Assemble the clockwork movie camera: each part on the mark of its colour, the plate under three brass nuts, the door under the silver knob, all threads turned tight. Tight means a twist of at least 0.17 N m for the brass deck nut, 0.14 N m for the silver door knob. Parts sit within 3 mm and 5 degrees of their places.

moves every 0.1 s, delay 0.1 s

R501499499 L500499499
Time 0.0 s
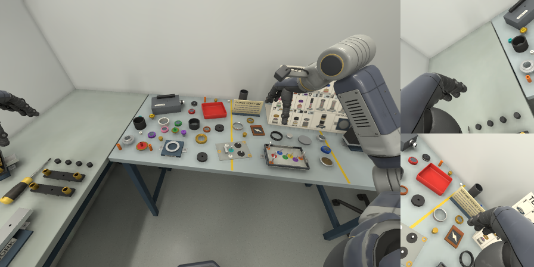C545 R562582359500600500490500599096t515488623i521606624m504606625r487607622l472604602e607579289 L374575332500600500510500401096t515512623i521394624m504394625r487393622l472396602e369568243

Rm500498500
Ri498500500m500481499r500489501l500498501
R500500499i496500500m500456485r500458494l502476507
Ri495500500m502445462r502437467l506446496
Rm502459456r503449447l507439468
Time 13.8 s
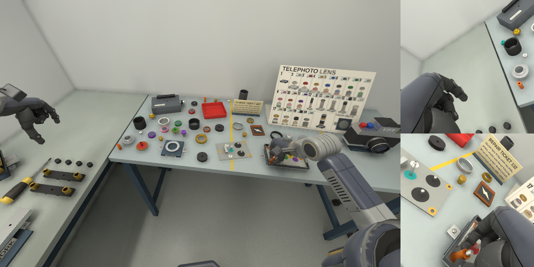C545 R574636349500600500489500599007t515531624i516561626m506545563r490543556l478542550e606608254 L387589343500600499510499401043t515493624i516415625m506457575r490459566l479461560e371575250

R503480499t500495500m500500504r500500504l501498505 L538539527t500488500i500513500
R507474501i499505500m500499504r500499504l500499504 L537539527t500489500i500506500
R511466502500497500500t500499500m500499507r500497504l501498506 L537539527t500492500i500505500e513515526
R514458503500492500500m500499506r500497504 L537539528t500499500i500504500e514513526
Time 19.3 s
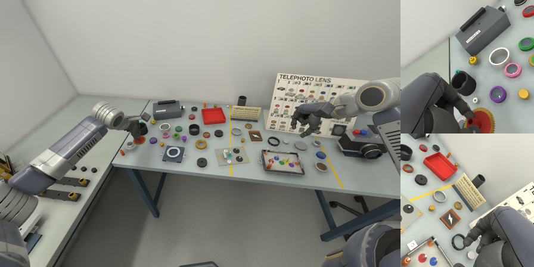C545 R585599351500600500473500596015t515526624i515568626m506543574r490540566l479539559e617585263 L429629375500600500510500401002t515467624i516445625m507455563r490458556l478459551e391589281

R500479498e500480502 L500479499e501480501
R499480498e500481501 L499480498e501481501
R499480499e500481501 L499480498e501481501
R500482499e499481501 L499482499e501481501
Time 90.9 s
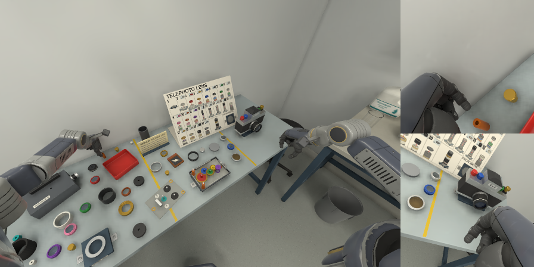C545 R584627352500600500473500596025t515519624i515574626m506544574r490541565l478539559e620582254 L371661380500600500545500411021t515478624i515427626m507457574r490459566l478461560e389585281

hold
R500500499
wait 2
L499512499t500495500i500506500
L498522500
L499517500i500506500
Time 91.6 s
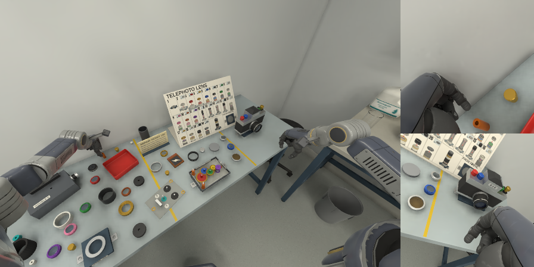C545 R584627352500600500473500596025t515519624i515574626m506544574r490541565l478539559e620582254 L371663380500600500545500411020t515478624i515428626m507457574r490459566l478461560e390586282

Lt500496500i500506499
Li500506500
Lt500497500i500505500
Lt500496500i500505500
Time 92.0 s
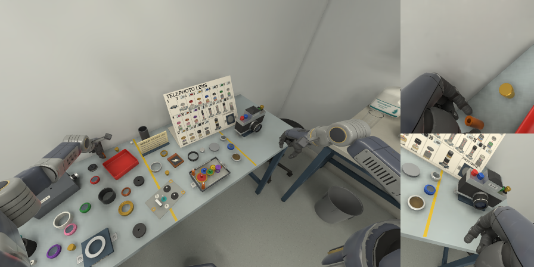C545 R584628352500600500473500596025t515519624i515574626m506544574r490541565l478539559e620582253 L371668380500600500545500411011t515472624i515437625m507457574r490459566l478461560e392588283

Lt500496500i501506500
Lt500496500i501506500
Lt500496500i501506500
Lt500497499i500503499l501500499
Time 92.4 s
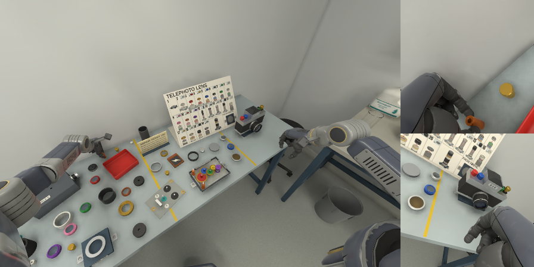C545 R584628352500600500473500596025t515519624i515574626m506544574r490541565l478539559e620582254 L371667380500600500545500411004t515469625i516443626m507457574r490459566l478461560e392588283

Lt501493498i501507497m500500498r500500499l501500498
Lt501489496i502511495m500500497r500500497l501500497
Lm500500497
Lt501488497m500500497r500500497l501500497
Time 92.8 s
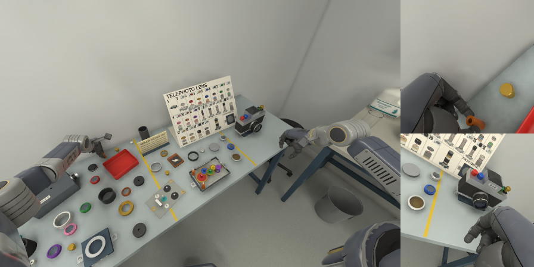C545 R584628352500600500473500596025t515519624i515574626m506544574r490541565l478539559e620582254 L371667380500600500545500411000t515464623i517448624m507457572r490459564l479461558e392588283

L501493499t500496499i500504499m500500497r500500497
L502486499t501495499i501505499m500500497l501500498
L504484498t499501502i499498502m500500505r500500505l500500504
L504490498t500500502i500499502r500500505
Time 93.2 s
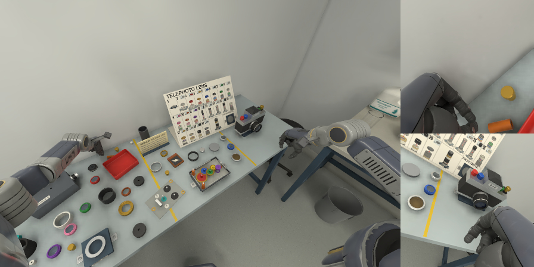C545 R584628352500600500473500596025t515519624i515574626m506544574r490541565l478539559e620582253 L371665380500600500545500411000t515461623i517450624m507457569r490460561l479461555e391587282

Lt500498501
Lt500495500
Lt500498499i500503499
Lt501493498i501508498m500500498r500500499l500500499
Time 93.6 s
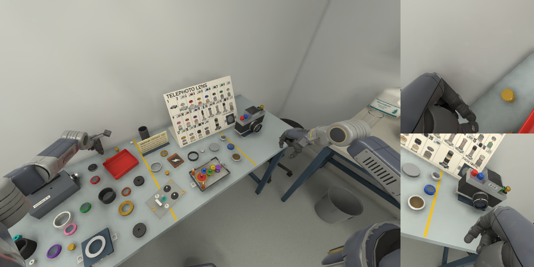C545 R584628352500600500473500596025t515519624i515574626m506544574r490541565l478539559e620582254 L372662380500600500545500411000t515460625i517448626m507457575r490460566l479461560e390586282

Lt501492497i501509497m500500497r500500497l500500497
Lt501495499i501505499m500500497
Lt500495499m500500497r500500497l501500497
Lm500500497r500499498l500499498
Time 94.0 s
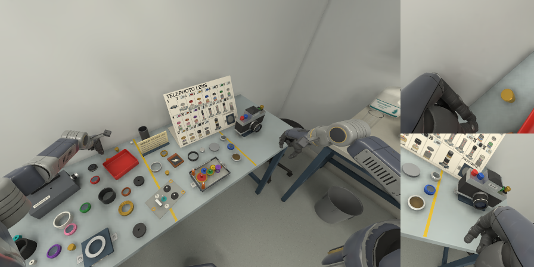C545 R584627352500600500473500596025t515519624i515574626m506544574r490541565l478539559e620582254 L372662380500600500545500411000t515461625i517450625m507457571r490460563l479461557e390586282

Lt500496499i500501500l500499499
Lm500500501r500500501l500500501
Lt500495498i500502499
L501496496500501500500t501494498i501504498m500500501
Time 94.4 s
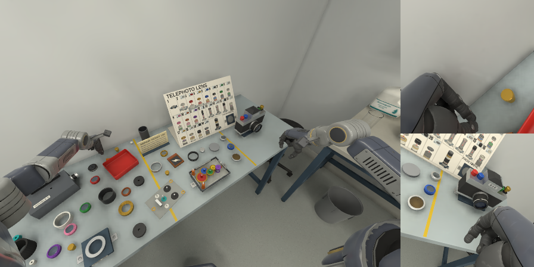C545 R584628352500600500473500596025t515519624i515574626m506544574r490541565l478539559e620582254 L372662380500600500545500411000t515460625i517449626m507457570r490459562l479461556e390586282

L503487489500503500500m500500499r500500499l500499499
L506478479500506500500m500500498
L509470465500510500500r500499498
L512466455500513500500t500496499e469483451
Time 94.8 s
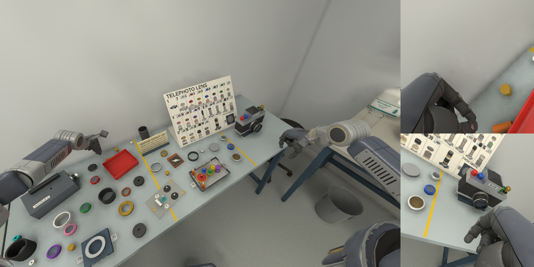C545 R584628352500600500473500596025t515519624i515574626m506544574r490541565l478539559e620582253 L375654371500600500537500407000t515459624i517448625m507457569r490459562l478460556e380582270

L513466451500515500500l501500499e474482450
L515467450500516499500e480483451
L515468451499516499500m500499499e485482450
L514469452499515499500i501504499e490483453
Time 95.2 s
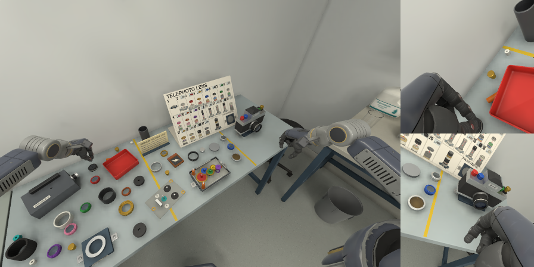C545 R584627352500600500473500596025t515519624i515574626m506544574r490541565l478539559e620582254 L380641353500600501517501402000t515459624i517448625m507457569r490459561l479460555e372576253

L513471456499514499500
L512475461499512500500
L509481469499510500500
L506487479500507499500t500497499
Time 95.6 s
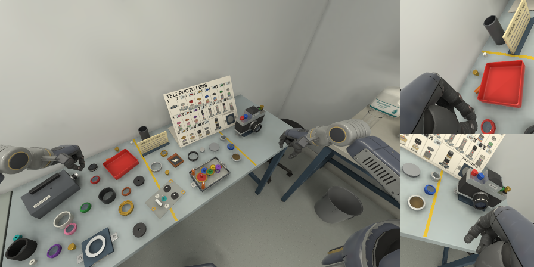C545 R584627352500600500473500596025t515519624i515574626m506544574r490541565l478539559e620582254 L385629334499600500497500400000t515459624i518448626m507456568r490459561l479460555e369569231

L504493489
hold
hold
hold
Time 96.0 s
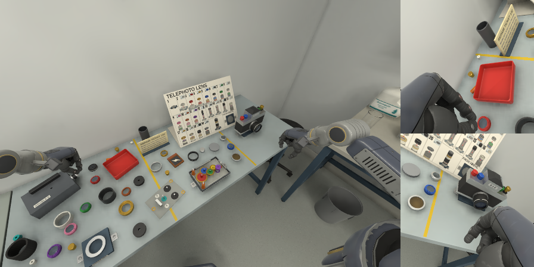C545 R584628352500600500473500596025t515519624i515574626m506544574r490541565l478539559e620582254 L386627331500600500494500400000t515459624i518448626m507456568r490459561l479460555e369569228

B501498500
B506489499
B512476498
B516468498
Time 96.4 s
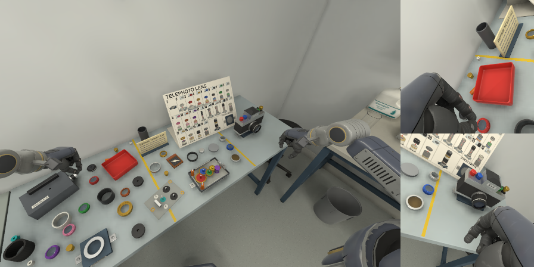C544 R585626353501600501473500596025t515519624i515574626m506544574r490541565l478539559e622582256 L387628332501600501494501400000t515459624i518448626m507456568r490459561l479460555e372569230

B515470498
Lt500497498 B510481499
hold
hold
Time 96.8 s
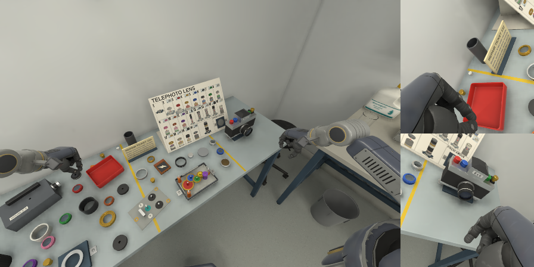C545 R583629351499600500473500596025t515519624i515574626m506544574r490541566l478539559e616582252 L385627330499600499494499400000t515460624i518448626m507456568r490459561l479460555e365569226

Li500503499
hold
hold
L507499504499501501500
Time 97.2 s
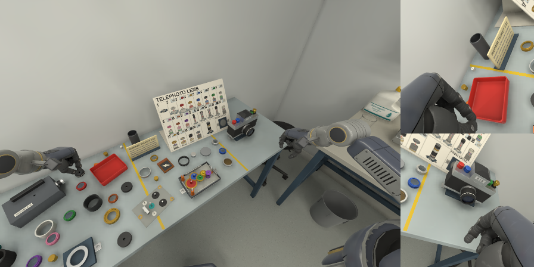C544 R585627352501600501473500596025t515519624i515574626m506544574r490541566l478539559e622582255 L387628332501600501494501400000t515460623i518448625m507456568r490459561l479460555e371569229

hold
hold
L497499496
hold
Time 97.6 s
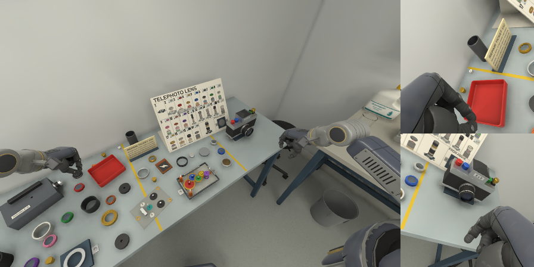C545 R584628352500600500473500596025t515519624i515574626m506544574r490541566l478539559e620582254 L386627331500600500493500400000t515460623i518448625m507456568r490459561l479460555e369569228

L500500499 B500504497
B500514487
B501528475
B501541464
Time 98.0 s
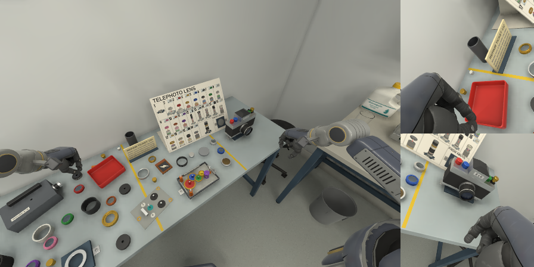C545 R583628352499600500473500596025t515519624i515574626m506544574r490541566l478539559e617582254 L385627331499600500493500400000t515460623i518448625m507456568r490459561l479460555e366569228

L493502498 B502550457
B502554453
B502552455
B501545460
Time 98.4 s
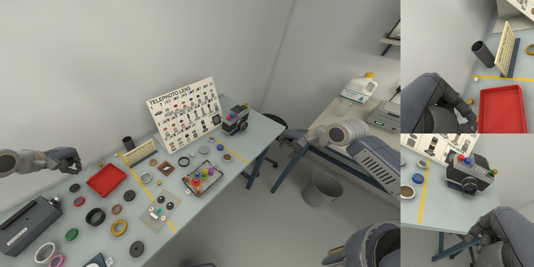C545 R585627352500600500473500596025t515519624i515574626m506544574r490541566l478539559e621582255 L386628332500600500493500400000t515460623i518448625m507456568r490459561l479460555e371569230

B501534469
B501521481
hold
hold
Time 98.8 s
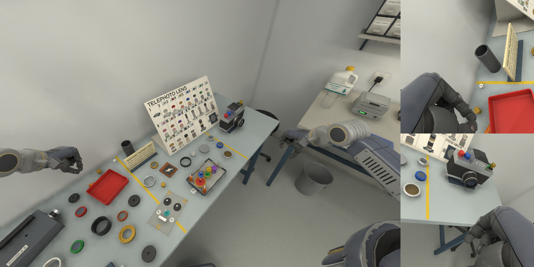C545 R586627352500600500473500596025t515519624i515574626m506544574r490541566l478539559e621582254 L387628331500600500493500400000t515460623i518448625m507456568r490459561l479460555e371569229

hold
hold
hold
hold
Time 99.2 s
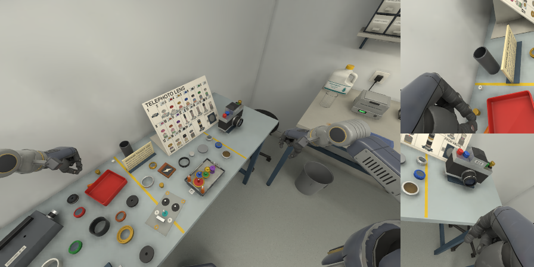C545 R584628352500600500473500596025t515519624i515574626m506544574r490541566l478539559e619582254 L386627331500600500493500400000t515460623i518448625m507456568r490459561l479460555e369569229

hold
hold
hold
L497510501500499499500
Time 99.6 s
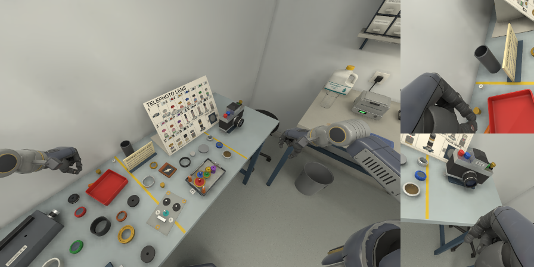C545 R584627352500600500473500596025t515519624i515574626m506544574r490541566l478539559e620582254 L386627331500600500493500400000t515460623i518448625m507456568r490459561l479460555e369569229

L491521503500498496500t500499500i500501500m500501501l500500501
L486527505500494489500t500507500i499493501m500501503r500500502l500500502
L485528505500490482500t500513501i498486501m500500505r500501505l500502503
L486526504501488479500t500513501i498486500m500500505l500502503e508531501
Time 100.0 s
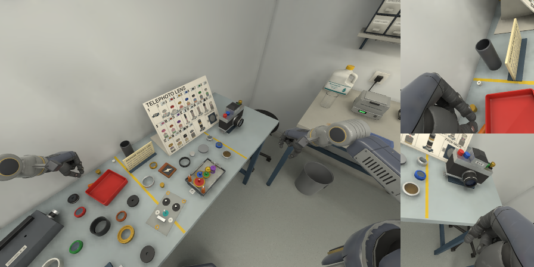C545 R584627352500600500473500596025t515519624i515574626m506544574r490541566l478539559e620582254 L382638333516599500502499400001t514465624i517443626m507457571r490459563l479460557e371579230

L487523502503487478500t500508500e510532500
L488522502504487478500l500500501e512533499
L488522502505487478500l500499501e514533501
L488523502505488478500t500500501
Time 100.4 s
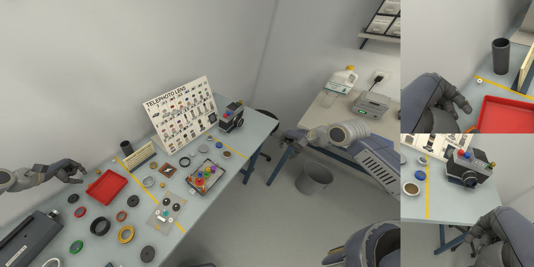C545 R584627352500600500473500596025t515519624i515574626m506544574r490541566l478539559e620582254 L378647335544589509519500402013t515473624i515433626m507457574r490460566l478462559e375590230

L488524502506488479500t500499501
L489525502507489481500
L489525502506490484500
L490524502504494491500
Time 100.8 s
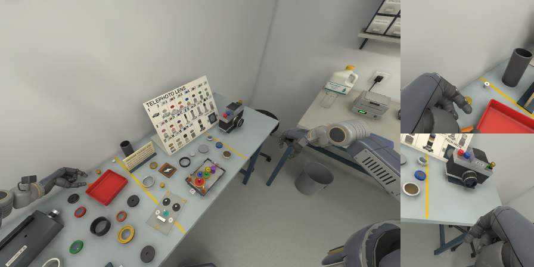C545 R584628352500600500473500596025t515519624i515574626m506544574r490541566l478539559e620582254 L373657337566570526536500407013t515472625i515433626m507457574r490460566l478461559e382604232

L491521503501498497500
L495512502500499499500
hold
hold
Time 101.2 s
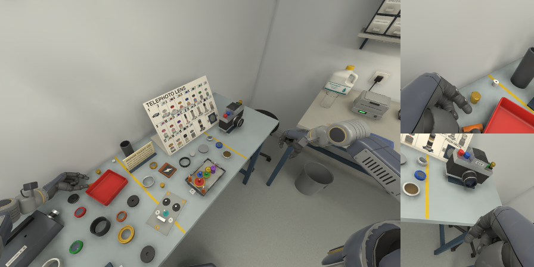C545 R584628352500600500473500596025t515519624i515574626m506544574r490541566l478539559e620582254 L370665339570565530540500408012t515472625i515433626m507457574r490460566l478461559e386609238

L500499498500500501500
L500502499
L500514500
L500525501
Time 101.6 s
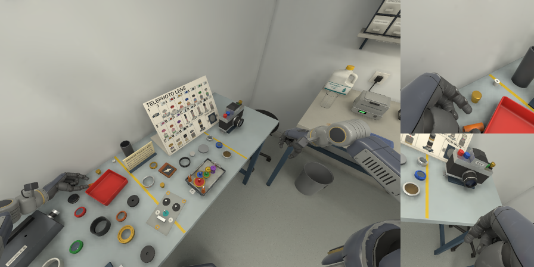C545 R584628352500600500473500596025t515519624i515574626m506544574r490541566l478539559e620582254 L370667339569566530540500408012t515472625i515433626m507457574r490460566l478461559e387610240

L500519500
hold
hold
Lt499495500i500505500
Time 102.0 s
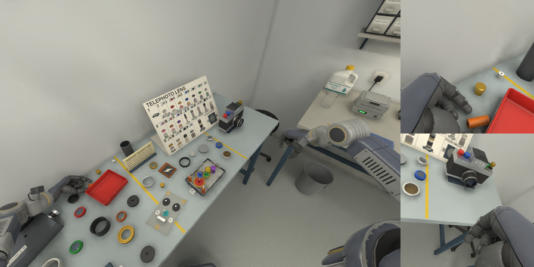C545 R584628352500600500473500596025t515519624i515574626m506544574r490541566l478539559e620582254 L370672339569566530540500408012t516472625i515433626m507457574r490460566l479461559e388611243

Lt499494500i500506500
Li500507500
Lt499494499i501507499
Lt499494499i501507499
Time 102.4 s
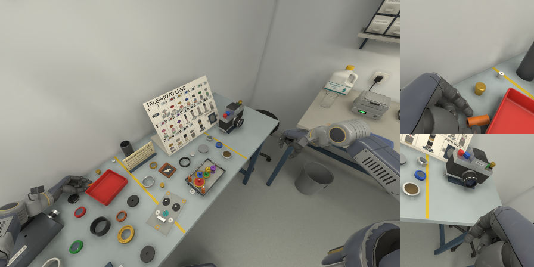C545 R584628352500600500473500596025t515519624i515574626m506544574r490541566l478539559e620582254 L370672339569566530540500408003t516467625i516440626m507457574r490460566l479461559e388611243

Lt499498499
Lt499495498i500506498
Lt500491497i502510497m500500497r500500497l500500498
Lt500487496i502512496l501500497
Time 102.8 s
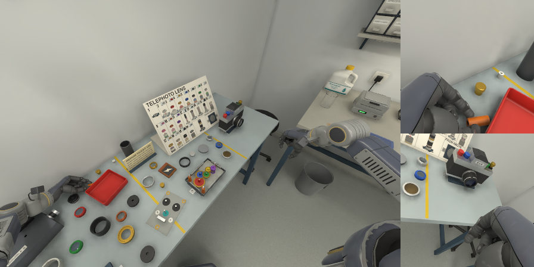C545 R584628352500600500473500596025t515519624i515574626m506544574r490541566l478539559e620582254 L370672339569566530540500408002t516466624i516443626m507457574r490460565l479461559e388611243

Lm500500497
Lm500500497r500500497l501499497
Lm500500497
Lm500500497r500500497l500500498
Lm500500497r499500497l500500498
hold
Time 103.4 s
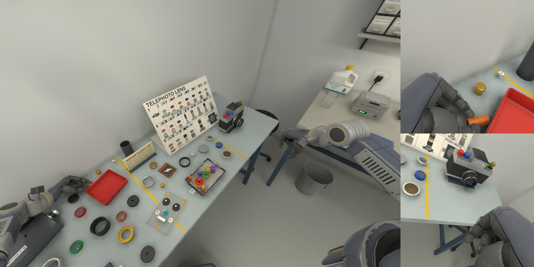C545 R584628352500600500473500596025t515519624i515574626m506544574r490541566l478539559e620582254 L370672339569566530540500408001t516466624i516443626m507456568r491460561l479460555e388611243

Lt500491497i501508497m500500498r500500498
Lt500497499i500503499m500500501r500500501
Lt500501500i500499500l500500501
Lt500502500i500498500
Lt500503500i500497500r500500501
Lt500503500i500497500
Lt500503500
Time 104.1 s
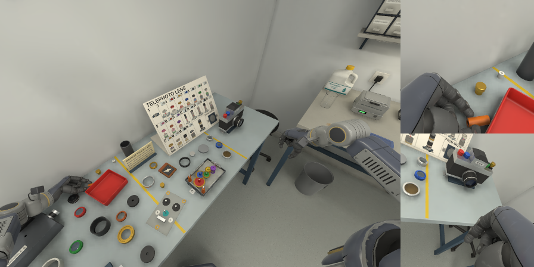C545 R584628352500600500473500596025t515519624i515574626m506544574r490541566l478539559e620582254 L370672339569566530540500408006t516469624i516439626m507456568r490460560l479460554e388611243

Li499498500
Lt499502500i499498500l501500501
hold
Lt500499500
L500502499i500498500
hold
L500503499
Lt499499500
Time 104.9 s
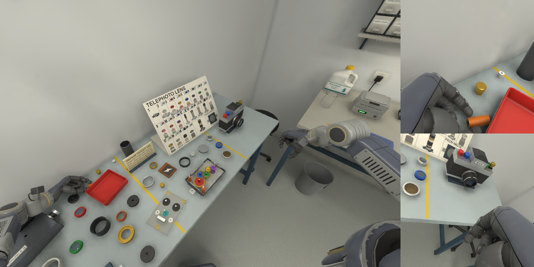C545 R584628352500600500473500596025t515519624i515574626m506544574r490541566l478539559e619582254 L370672339569566530540500408008t517470624i516438625m507456568r490460560l479460555e388611244

hold
hold
Lt498495500i500503500m499500507r500500506l500501505
Li500504500
Lt498495500
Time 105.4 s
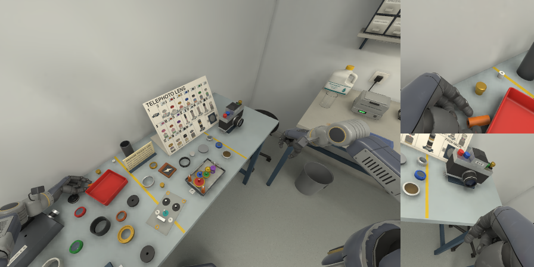C545 R584628352500600500473500596025t515519624i515574626m506544574r490541566l478539559e619582255 L370672339569566530540500408004t517467625i516440625m506457573r491460565l480461558e388611244

Lt498494500i500505500
Lt498497499i500502499
Lt499493497i501506497m500500498r499500498l499499499
Lt499489496i501510496m500500497r500500497l500500498
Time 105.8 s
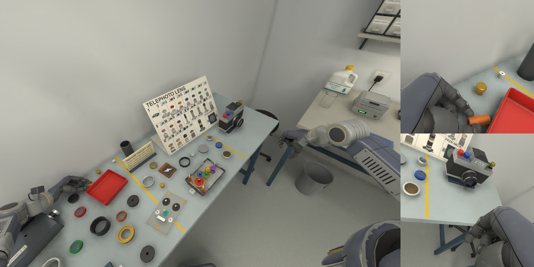C545 R584628352500600500473500596025t515519624i515574626m506544574r490541566l478539559e619582255 L369672339569566530540500408002t517466625i516441625m506456574r490460566l479461559e388611244

Lt499488496i501510497l500500497
L501502499m500500497r500500497l500500497
Lm500500497r500500497e498498500
Lm500500497r500500497l500499498
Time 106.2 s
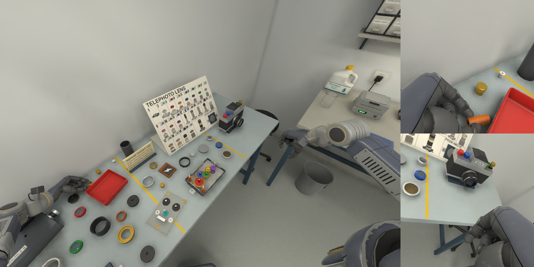C545 R584628352500600500473500596025t515519624i515574626m506544574r490541566l478539559e620582254 L370672339569566530540500408001t517465624i516442625m506456571r490460562l479461555e388611244

Lm500500497r500500497l500499498
hold
Lm500500497r500499497l500499498
hold
Lt500494498i501505498m500500499r500500499
L501500499t500501500i500501500m500500502r500501501l500501501
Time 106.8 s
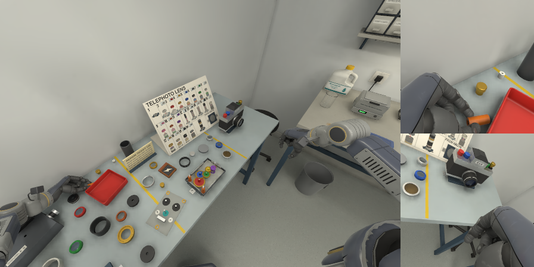C545 R584627352500600500473500596025t515519624i515574626m506544574r490541566l478539559e620582254 L370672339569566530540500408001t517465624i516442625m506456566r491459558l479459552e387610243

L501499499499500502500t500502500i500498500m500500502
L502499500497500505500t500503500i500497500r500500501
L502499499497500506500
L501500499i499498500
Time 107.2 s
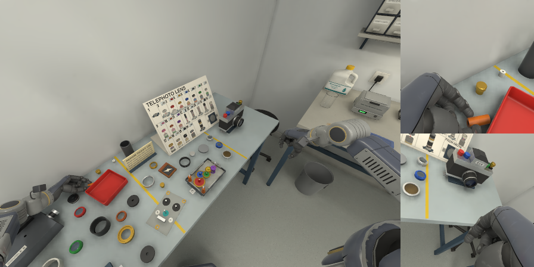C545 R584627352500600500473500596025t515519624i515574626m506544574r490541566l478539559e620582254 L370672339565571528540500408005t517468624i516440625m506456568r491460559l479460553e387610240

L500501499i499498500
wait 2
Li499498501
Lt499501500i499497501
Lt498495500i500501501m500501506r499500507l500501507
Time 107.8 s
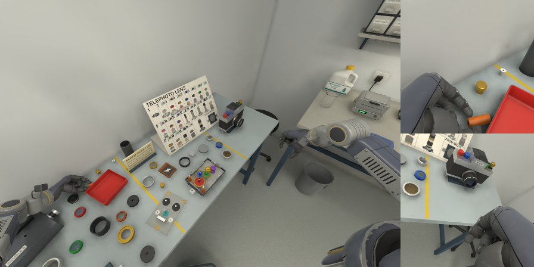C545 R584627352500600500473500596025t515519624i515574626m506544574r490541566l478539559e620582254 L370672339564571528540500408006t517469624i516440625m506456568r491460559l479460553e386610241

Li500502501
Lt498495500i500503501
L501502500t498498499i500501499l500500501
Lt499494498i501505498m500500499r500499499l500500499
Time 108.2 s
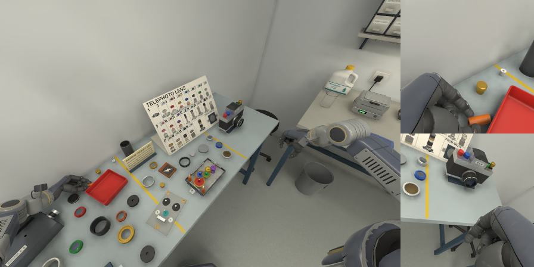C545 R584627352500600500473500596025t515519624i515574626m506544574r490541566l478539559e620582254 L370672339564571528540500408003t517466625i516441626m506457574r490460566l478461560e386610241

Lt499489496i501509496m500500497r500500497l501500497
Lt499488496i501510496
Lm500500497r500500497l501499497
Lm500500497r500500497l501499497
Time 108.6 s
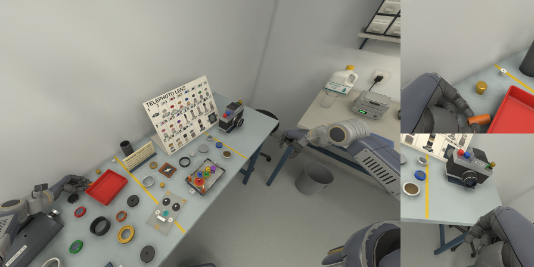C545 R584627352500600500473500596025t515519624i515574626m506544574r490541566l478539559e620582254 L370672339564571528540500408001t517465624i516442625m506456571r490460562l479461556e386610241

Lm500500497
Lm500500497r500500497l500500498
hold
Lm500500497r500499497l500500498
L501498499
L501493499
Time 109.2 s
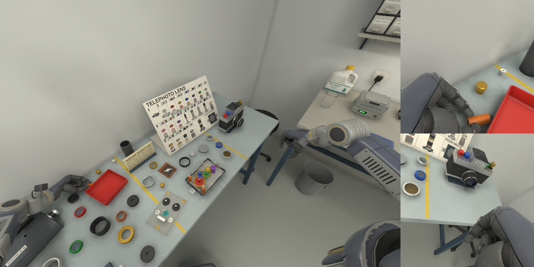C545 R584627352500600500473500596025t515519624i515574626m506544574r490541566l478539559e620582254 L370672339564571528540500408001t516465624i516442625m506456566r490459558l479460553e386610240

L502483500500501500500t500491498i501508498m500500497r500499498l500499499
L506472500500503502500t501495499i501504499
L517467502499507505500t501496499m500499499r500499500l500499500e488484489
L529466505497512508500t500498499i500501500m500500502r500499501l500500501
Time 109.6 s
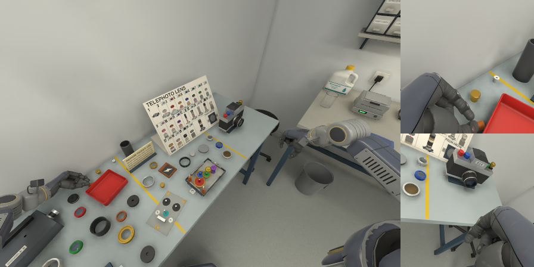C545 R584627352500600500473500596025t515519624i515574626m506544574r490541566l478539559e620582254 L374662340563574524535501406000t516460623i517446624m506456563r490458557l478459552e383606236

L538469507497516510500t500498499i500502500m500500502
L534479506498515509500t499500502i499499502m500501510r500502509l501502507
L517491503499508505500i500500502
Lt499499501i500502501
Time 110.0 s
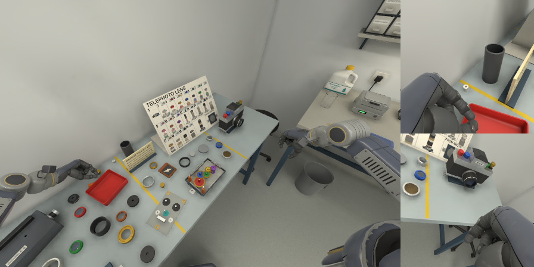C545 R584628352500600500473500596025t515519624i515574626m506544574r490541566l478539559e620582254 L386653342556582510517500401000t515460624i516445626m507457572r490460564l479461558e379599236

Ll500500502
L498501498500500501500t500498499i500503499
L493505498499501504500t500502500i500497500
L489508498499503508500t500509500i499491500
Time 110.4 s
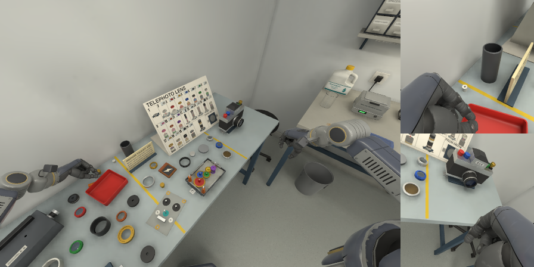C545 R584628352500600500473500596025t515519624i515574626m506544574r490541566l478539559e620582254 L384654341554584509516500401000t515460624i516447626m506457574r490460566l479461559e379599237

L489509499498506515500t500512500i499487500
L490509499498509521500t500511500
L491508499498510524500t500506500e492484505
L492508498499509523500e492484504
